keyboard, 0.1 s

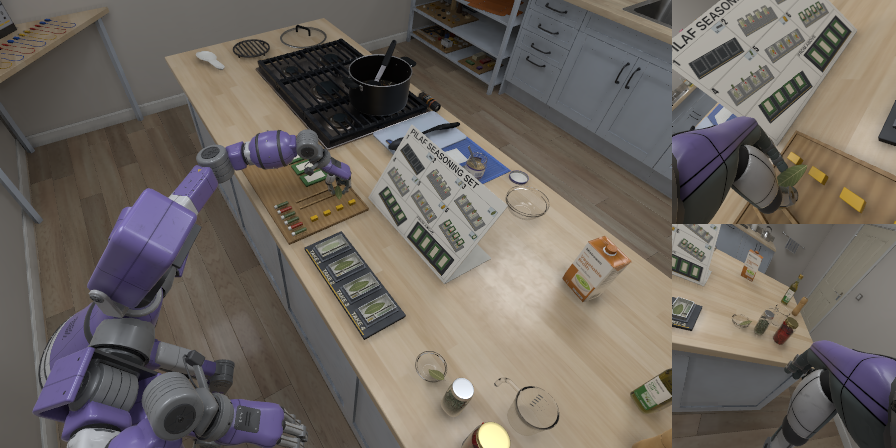R -125 783 194, 0 100 0, 100 0 0, 96, tips 15 -12 123, 21 106 124, 4 106 125, -13 107 122. L 3 977 997, -6 100 4, -100 -5 -7, 10, tips 15 -30 124, 15 -66 125, 6 -44 69, -10 -41 61. Base. Camera 1953, 0 75 66, 100 0 0

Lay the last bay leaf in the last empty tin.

L> a1 s13 e4 j1 x10
